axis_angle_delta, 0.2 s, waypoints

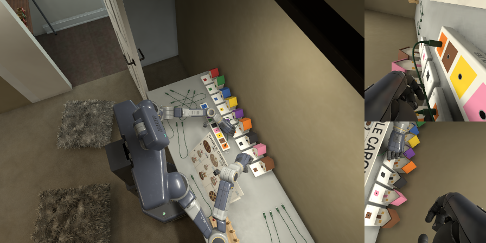R 498 -216 353, 56 -32 -76, 50 87 -1, 12, tips 17 28 106, 17 66 108, 6 44 74, -10 40 66, -21 39 60. L 620 104 46, 66 -12 -74, -2 98 -18, 16, tips 18 -24 107, 17 -67 108, 6 -43 74, -10 -40 68, -22 -39 59. Base. Camera 69 -425 1607, 14 43 -89, 93 -37 -3

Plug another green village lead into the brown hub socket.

right position: 0.0 -0.1 0.0; rotation: 0.57 0.27 -0.78 0.4; gripper: 1.2; thumb: -0.1 0.0 0.0; index: 0.0 0.0 0.0; middle: 0.0 0.0 0.0; ring: 0.0 -0.1 0.0; little: 0.0 0.0 0.0
left position: -5.1 0.9 4.6; rotation: 0.79 -0.52 -0.32 0.4; gripper: 1.2; thumb: -0.1 -0.3 -0.1; index: 0.0 0.0 0.0; middle: 0.0 -0.1 0.0; ring: 0.0 0.0 -0.1; little: 0.0 0.0 -0.1
base: 0.0 0.0 0.0
